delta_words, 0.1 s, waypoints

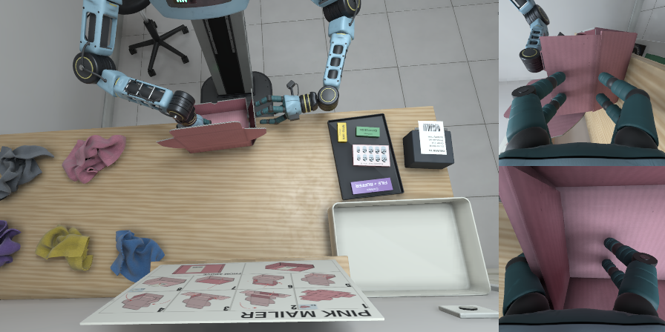R -278 974 401, -5 100 -1, 99 5 10, 67, tips 19 -45 131, 19 39 131, -19 40 131, -19 -45 131. L -38 891 437, -98 18 -10, 18 98 2, 45, tips 18 31 131, 19 -31 131, -19 -32 131, -19 31 131. Base. Camera 1793, -8 96 27, 100 9 0

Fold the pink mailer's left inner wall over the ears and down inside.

R right 1 down 10 away 1 tipaway 0 open 1t500502500i500503501m500501500r500502500 L left 31 up 2 near 5 tipaway 1 tipright 9i500500500m500501500r500500500 B500500500
